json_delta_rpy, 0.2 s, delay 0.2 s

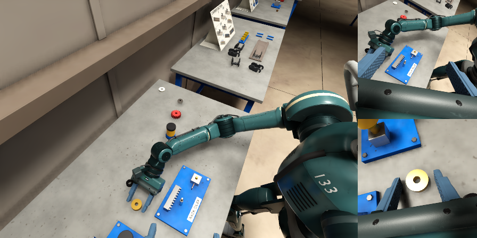R 567 101 16, 23 70 -67, 95 -31 0, 58. L 396 224 326, 3 -90 -44, -99 -8 9, 110. Base. Camera 419 304 736, 10 -67 -74, -97 -23 7

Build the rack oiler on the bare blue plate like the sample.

{"right": {"grip": 0.27}}
